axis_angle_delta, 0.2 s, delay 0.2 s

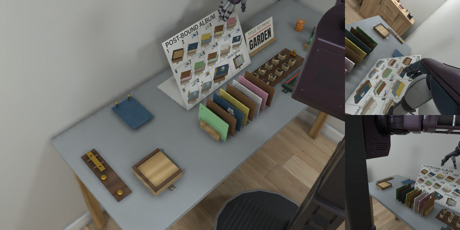R 485 -324 1114, 7 -1 -100, 32 95 1, 81, tips 13 -10 103, 18 89 104, 3 90 105, -11 90 102, -24 88 86. Base. Camera 10 767 1895, 37 -53 -77, -82 -57 0

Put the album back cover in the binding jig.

position: 2.6 1.7 2.3; rotation: 0.24 0.43 -0.87 12.5; thumb: 0.0 0.0 0.0; middle: 0.0 0.0 0.0
